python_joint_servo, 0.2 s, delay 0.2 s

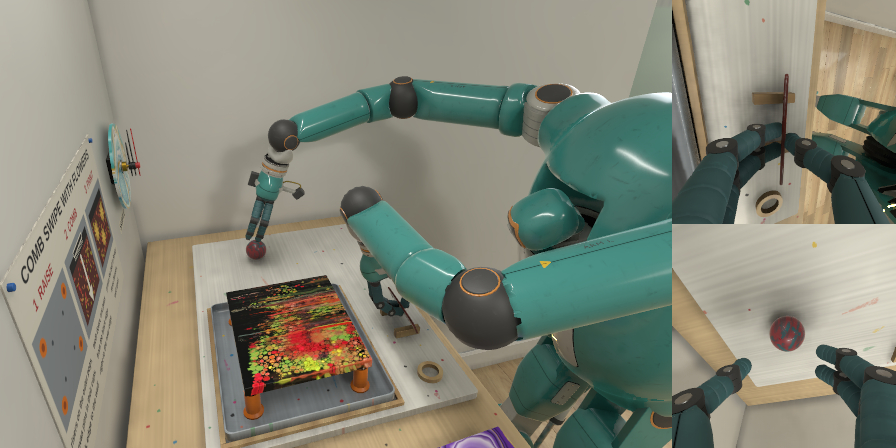R joints 84 62 -80 67 86 -60 -64, 649 -356 101, 34 -1 -94, 0 100 -1, 66, tips 0 -43 146, 12 41 146, -12 40 147. L joints 81 18 -67 80 -87 93 -93, 358 -73 65, -36 -7 -93, -91 -17 37, 0, tips 0 7 145, 12 -8 146, -12 -8 146. Torso joints 475. Base. Camera 558 630 613, -9 -88 -46, -99 10 1
right.servo_j([1.471, 1.076, -1.397, 1.173, 1.507, -1.047, -1.108])
right.gripper.move(0.066)
right.move_thumb(0.000, -0.043, 0.146)
right.move_index(0.012, 0.041, 0.146)
right.move_middle(-0.012, 0.040, 0.147)
left.servo_j([1.421, 0.308, -1.170, 1.401, -1.523, 1.618, -1.619])
left.gripper.move(0.000)
left.move_thumb(0.000, 0.007, 0.145)
left.move_index(0.012, -0.008, 0.146)
left.move_middle(-0.012, -0.008, 0.146)
torso.move(0.475)
base.move(0.000, 0.000, 0.000)

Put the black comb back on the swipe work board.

right.gripper.move(0.067)
right.move_thumb(0.000, -0.042, 0.146)
right.move_middle(-0.012, 0.041, 0.147)
left.servo_j([1.421, 0.309, -1.170, 1.402, -1.524, 1.617, -1.619])
left.gripper.move(0.007)
left.move_thumb(0.000, 0.013, 0.145)
left.move_index(0.012, -0.013, 0.147)
left.move_middle(-0.012, -0.013, 0.146)
